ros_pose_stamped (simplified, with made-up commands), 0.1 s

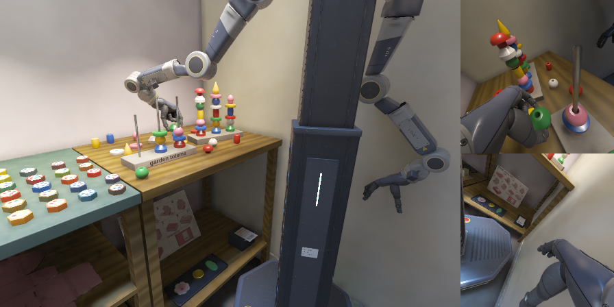R 103 -289 706, 0 0 -100, 65 76 0, 96, tips 15 -12 123, 21 106 124, 4 106 125, -13 107 122, -28 104 102. L 177 562 937, -16 -27 -95, -82 58 -3, 29, tips 15 -16 124, 15 -74 125, 7 -45 63, -11 -42 56, -22 -42 51. Base. Camera -792 128 1172, 93 18 -32, 19 -98 1
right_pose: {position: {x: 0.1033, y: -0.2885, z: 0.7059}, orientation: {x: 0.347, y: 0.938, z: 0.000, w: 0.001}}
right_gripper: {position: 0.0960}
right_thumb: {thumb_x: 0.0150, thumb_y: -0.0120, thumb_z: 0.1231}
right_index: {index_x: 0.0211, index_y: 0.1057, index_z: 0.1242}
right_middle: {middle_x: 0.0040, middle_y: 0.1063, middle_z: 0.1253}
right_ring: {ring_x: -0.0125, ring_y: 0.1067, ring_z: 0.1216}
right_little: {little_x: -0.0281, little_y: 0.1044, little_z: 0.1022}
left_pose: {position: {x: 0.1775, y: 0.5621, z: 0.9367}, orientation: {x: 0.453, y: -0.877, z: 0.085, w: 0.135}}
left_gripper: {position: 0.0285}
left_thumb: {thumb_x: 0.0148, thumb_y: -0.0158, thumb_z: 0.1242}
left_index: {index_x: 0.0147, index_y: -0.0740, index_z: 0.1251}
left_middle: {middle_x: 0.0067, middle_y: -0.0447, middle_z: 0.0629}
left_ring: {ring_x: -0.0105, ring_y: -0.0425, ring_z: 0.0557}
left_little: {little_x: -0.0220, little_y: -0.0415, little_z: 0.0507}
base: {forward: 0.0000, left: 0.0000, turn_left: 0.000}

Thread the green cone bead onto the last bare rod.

right_pose: {position: {x: 0.1034, y: -0.2886, z: 0.7058}, orientation: {x: 0.347, y: 0.938, z: 0.000, w: 0.001}}
left_pose: {position: {x: 0.1714, y: 0.5770, z: 0.9438}, orientation: {x: 0.520, y: -0.839, z: 0.095, w: 0.129}}
left_gripper: {position: 0.0134}
left_thumb: {thumb_x: 0.0163, thumb_y: -0.0338, thumb_z: 0.1212}
left_index: {index_x: 0.0169, index_y: -0.0562, index_z: 0.1212}
left_middle: {middle_x: 0.0067, middle_y: -0.0447, middle_z: 0.0628}
left_ring: {ring_x: -0.0108, ring_y: -0.0427, ring_z: 0.0555}
left_little: {little_x: -0.0216, little_y: -0.0415, little_z: 0.0506}
base: {forward: -0.0004, left: -0.0001, turn_left: 0.000}
